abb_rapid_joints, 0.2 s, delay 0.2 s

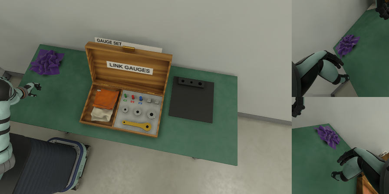R joints 132 37 -133 126 68 -53 145, 432 -84 153, 0 0 -100, 100 0 0, 30, tips 13 18 104, 17 61 105, 4 60 105. L joints 112 55 -112 130 72 -74 133, 432 115 152, 0 0 -100, -100 1 0, 30, tips 13 -18 104, 18 -61 105, 3 -60 105. Torso joints 296. Base. Camera 167 -817 1107, 35 7 -93, 20 -98 0
T_ROB_R: MoveAbsJ [132.5,37.3,-132.8,126.1,67.8,-52.6,144.6], vmax, fine, tool0;
T_ROB_R: g_MoveTo 30.0;
T_ROB_R: Set_thumb [12.6,18.0,104.4];
T_ROB_R: Set_index [17.4,60.7,105.3];
T_ROB_R: Set_middle [3.6,60.4,105.0];
T_ROB_L: MoveAbsJ [111.8,55.2,-112.3,129.7,71.8,-73.8,132.5], vmax, fine, tool0;
T_ROB_L: g_MoveTo 29.9;
T_ROB_L: Set_thumb [12.9,-18.2,104.3];
T_ROB_L: Set_index [17.9,-60.8,105.5];
T_ROB_L: Set_middle [3.4,-60.5,104.9];
Set_torso [296.2];
Set_base [0.0,0.0,0.0];

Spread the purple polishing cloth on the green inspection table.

T_ROB_R: MoveAbsJ [123.5,39.2,-128.1,116.9,67.3,-51.9,132.5], vmax, fine, tool0;
T_ROB_R: g_MoveTo 29.8;
T_ROB_R: Set_thumb [12.7,17.6,104.0];
T_ROB_R: Set_index [17.4,60.8,105.3];
T_ROB_R: Set_middle [3.6,60.5,104.9];
T_ROB_L: MoveAbsJ [107.6,55.1,-112.2,121.6,67.6,-66.2,121.9], vmax, fine, tool0;
T_ROB_L: g_MoveTo 19.6;
T_ROB_L: Set_thumb [13.4,-28.1,102.0];
T_ROB_L: Set_index [17.9,-53.4,103.7];
T_ROB_L: Set_middle [3.4,-57.7,104.4];
Set_base [0.0,0.2,0.0];
